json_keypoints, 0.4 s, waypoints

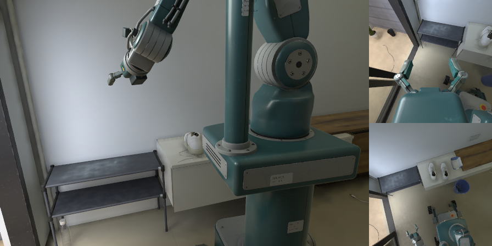R 183 391 967, 78 38 -50, 42 -91 -2, 70. Base. Camera -546 365 1052, 94 -19 -29, -20 -98 -3
{"arm": {"points": [88.8, 345.8, 1026.2, 163.8, 431.5, 967.6, 201.8, 350.1, 965.9]}, "base": [0.0, 0.0, 0.000]}

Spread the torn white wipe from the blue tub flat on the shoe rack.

{"arm": {"points": [89.5, 347.6, 1025.4, 164.4, 433.2, 966.4, 202.4, 351.8, 965.0]}, "base": [58.8, 43.7, 0.021]}
